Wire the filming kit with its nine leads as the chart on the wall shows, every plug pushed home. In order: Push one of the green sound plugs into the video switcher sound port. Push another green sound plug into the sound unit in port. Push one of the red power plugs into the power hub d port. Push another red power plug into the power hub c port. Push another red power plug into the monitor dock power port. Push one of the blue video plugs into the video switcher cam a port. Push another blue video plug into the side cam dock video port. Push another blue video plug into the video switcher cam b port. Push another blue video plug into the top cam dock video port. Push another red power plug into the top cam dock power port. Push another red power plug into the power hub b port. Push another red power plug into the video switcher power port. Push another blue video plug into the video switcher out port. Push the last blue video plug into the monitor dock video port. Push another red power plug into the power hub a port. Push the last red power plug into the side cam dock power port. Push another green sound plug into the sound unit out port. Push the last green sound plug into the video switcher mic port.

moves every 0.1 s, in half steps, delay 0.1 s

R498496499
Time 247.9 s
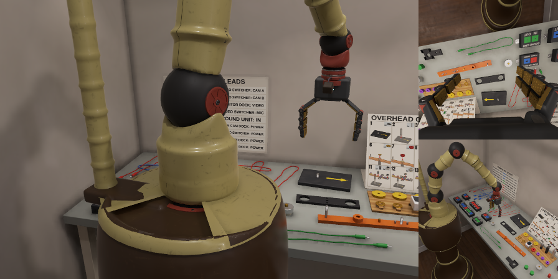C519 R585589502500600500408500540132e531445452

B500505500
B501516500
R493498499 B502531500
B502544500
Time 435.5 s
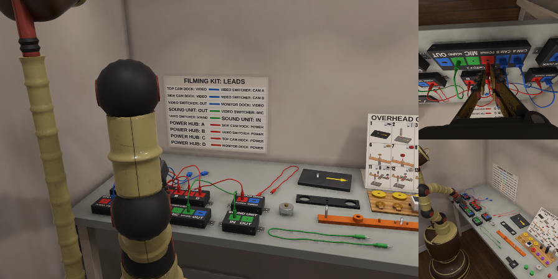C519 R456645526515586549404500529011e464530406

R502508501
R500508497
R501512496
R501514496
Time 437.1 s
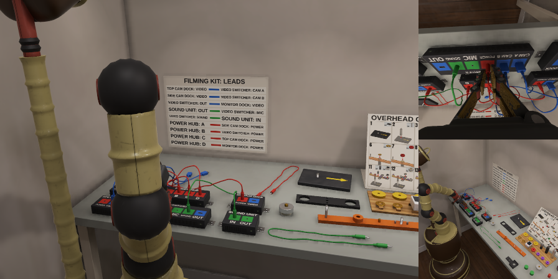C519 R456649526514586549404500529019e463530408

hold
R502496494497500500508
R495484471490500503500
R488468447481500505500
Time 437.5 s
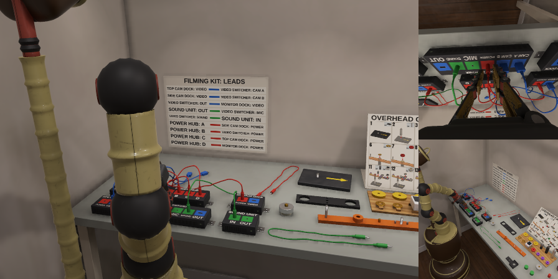C519 R455648524514588546404500529029e463530407

R488440447468500508500
R491418463460500512500
R492404481456498514500
R496402492454494513500
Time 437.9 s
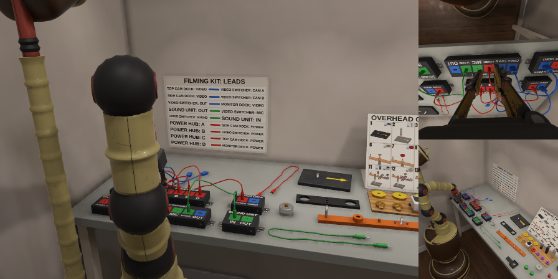C519 R453635516508596527404500528029e463528403

R501414518460474509500
R506434548468452505500
R511464570482434501500
R515488581493426499500
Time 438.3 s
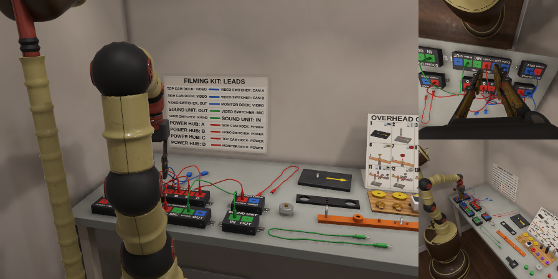C519 R454619524499600501400499498029e459523423

R515500581498424499500
R514502582501424498500
R514502582503424500500
R514502582503424500500
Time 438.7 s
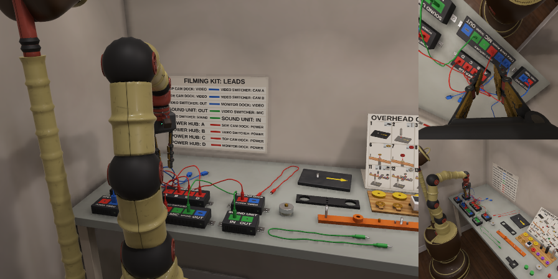C519 R456620542499600499416499445029e458523442

R515500581504426498500
R515500581504426498500
R515500581503424500500
R515502581503424500500
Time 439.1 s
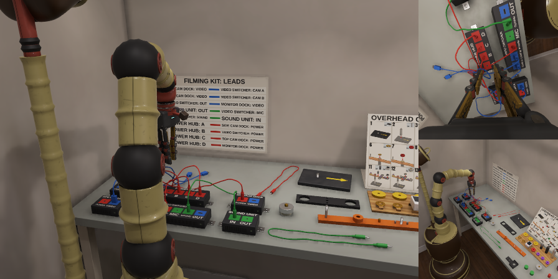C519 R459620557500600499451499413029e459525454

R517502579503424500500
R517500579503424500500
R517500579503424500500
R518502578503426500500
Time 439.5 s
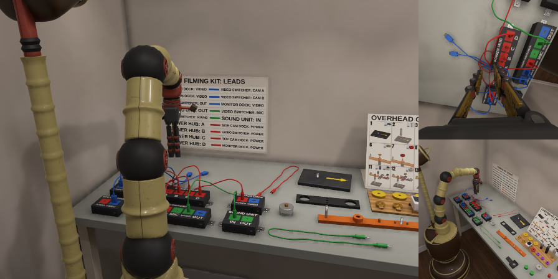C519 R462621577499600499512499401029e460531475

R519502579503426500500
R519502579503424500500
R519512573503424500500
R516522566503426500500
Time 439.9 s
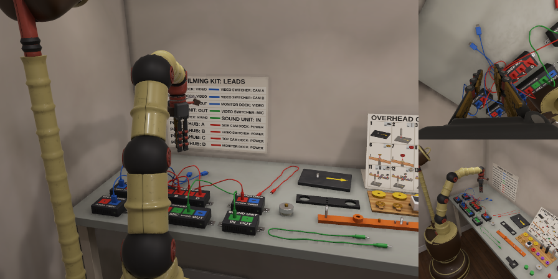C519 R466623594499600499562500422029e462538490

R515536552503430500500
R512544540504436498500
R509544527503448500500
R506534518503460500500
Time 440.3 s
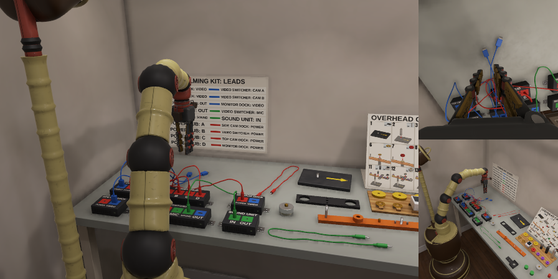C519 R469632604500600499591500458029e463545500

R505520509503476500500
hold
hold
hold
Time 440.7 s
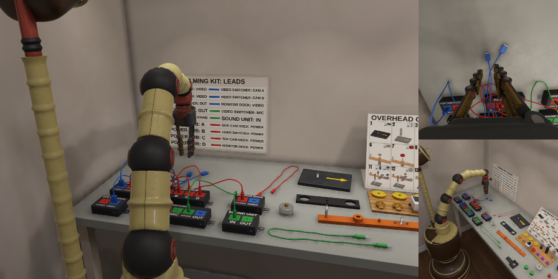C519 R469635605500600500595500468029e463546502

hold
hold
R503516515500502500497
R506540531
R507568526
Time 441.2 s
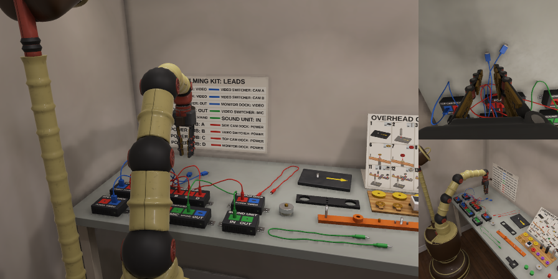C519 R469637607500600500594500467029e464550506

R504578511
R501576496
R499568494
R499554494
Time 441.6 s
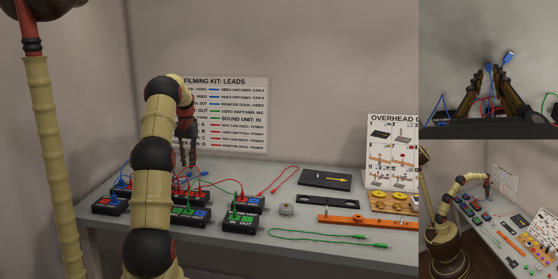C519 R470653610500600500594500467026e464555510

R499540494
R498518486
R497516478
R499500482
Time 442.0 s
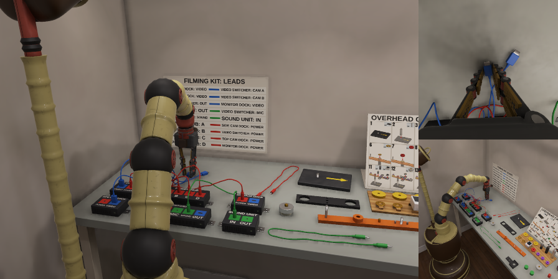C519 R470661609500600500594500467026e464556511

R500502487
R501502493499500502487
hold
hold
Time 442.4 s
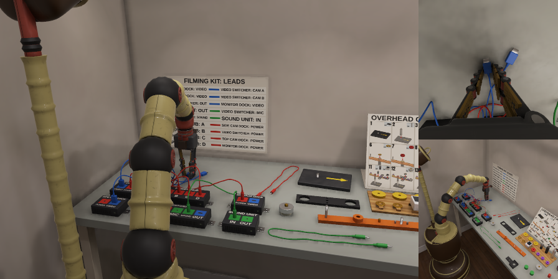C519 R470661608500600500594500467026e464554509

hold
hold
hold
hold
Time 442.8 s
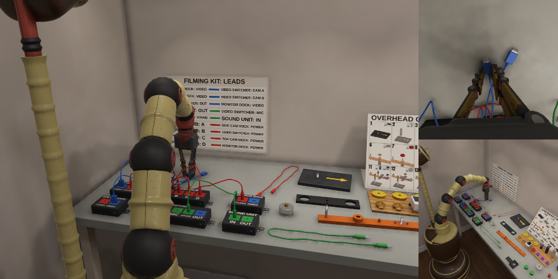C519 R470661607500600500594500467020e464555509

hold
R498502496502500501504
hold
hold
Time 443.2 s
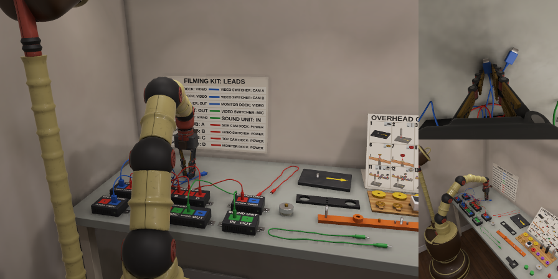C519 R470661607500600500594500467020e464554509

hold
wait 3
R500472497500506500500
R498442496500514500500
R500414497502530501500
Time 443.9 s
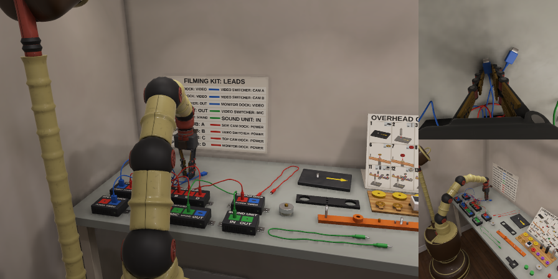C519 R469658607500600500593500464020e464553507

R501408496500544500500
R501404498499558502500
R498402499499566502500
R500408490499570502500
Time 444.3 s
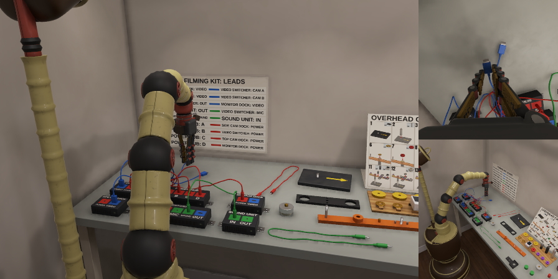C519 R469639607500600500575500434020e463548503

R503416477500572500500
R507436455500574500500
R512456433500574500500
R516478416499574502500
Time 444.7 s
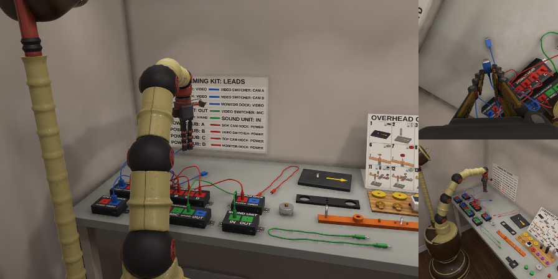C519 R470625603500600501538501408020e463543497

R519490405499574502500
R520498401497572500500
R520496401497572500500
R520496401499572504500
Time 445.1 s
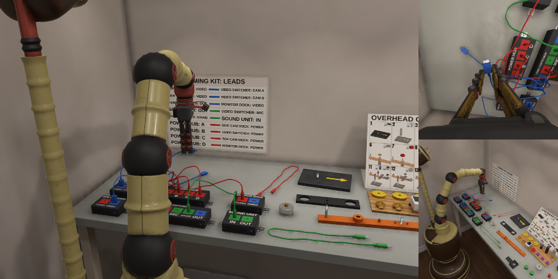C519 R474623581500600501479501402020e464532476

R521496402503572510500
R524496399507572513500
R524494399512570517500
R522494398516568518500
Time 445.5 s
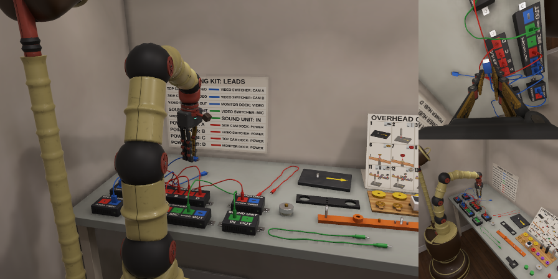C519 R478623561494600507432501427020e463525453

R521494399520568516500
R519496398523570513500
R518498400524568509500e455500360
R515500400523566506500e448510360
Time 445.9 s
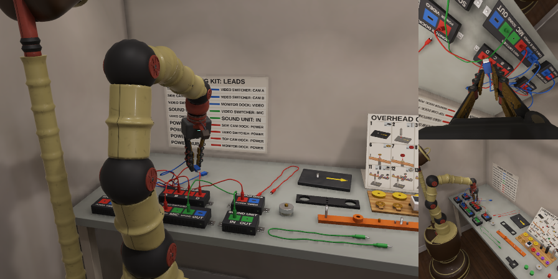C519 R482623543490596525407500463020e458524431

R514502404523564503500e444524361
R512510413523560500500e452534373
R511522427520552498500
R507548455512536497500
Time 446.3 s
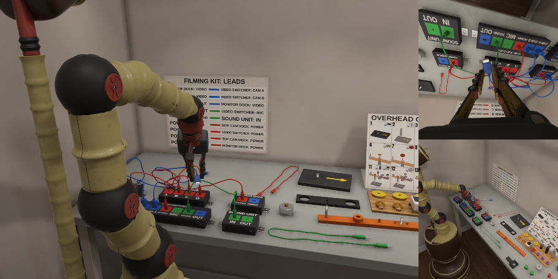C519 R485625521506589546401500514020e445530396

R506568479506520499500e505520491
R506566499500510500500
R505550504
R503522502500500500500
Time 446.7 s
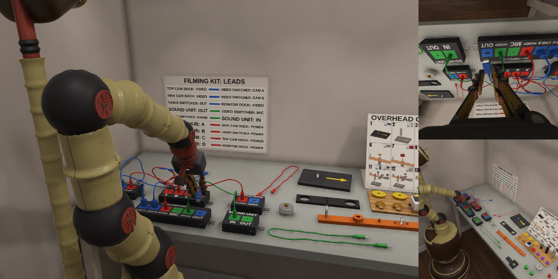C519 R486639518514587548404500528020e446532397

hold
hold
hold
R501498498
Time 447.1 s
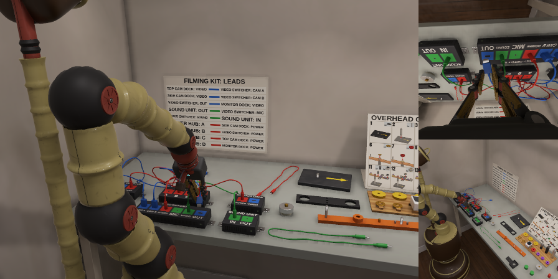C519 R486641518514587548404500528020e446532398

R502500501
R506512518
R511528534
R518536552
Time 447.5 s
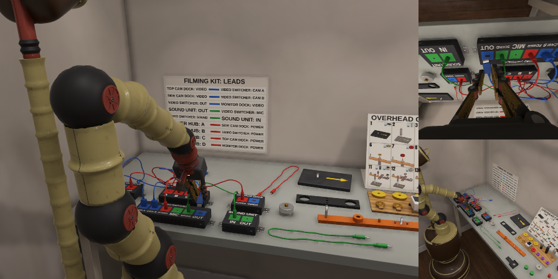C519 R486642519514587548404500528020e447531401

R520530562
R518518558
R514508547
R507510523
